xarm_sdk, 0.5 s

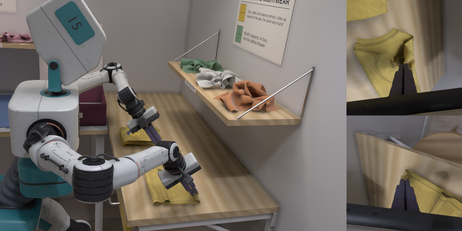R 527 -234 840, 52 32 -79, -83 0 -55, 2. L 478 38 871, 56 -27 -78, 78 -15 61, 2. Base. Camera 143 -1171 1504, 27 89 -36, 96 -26 9
right.set_servo_cartesian([527.1, -234.4, 840.1, -145.1, 15.5, -79.3])
right.set_gripper_position(15)
left.set_servo_cartesian([477.8, 37.7, 870.6, 141.8, 7.0, 73.4])
left.set_gripper_position(12)
base.move(0.0, 0.0, 0.0)

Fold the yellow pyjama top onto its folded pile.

right.set_servo_cartesian([517.0, -234.1, 832.9, -142.0, 12.4, -80.9])
right.set_gripper_position(12)
left.set_servo_cartesian([458.5, 37.3, 842.6, 142.1, 1.1, 71.7])
left.set_gripper_position(17)
base.move(-0.1, 0.0, 0.0)
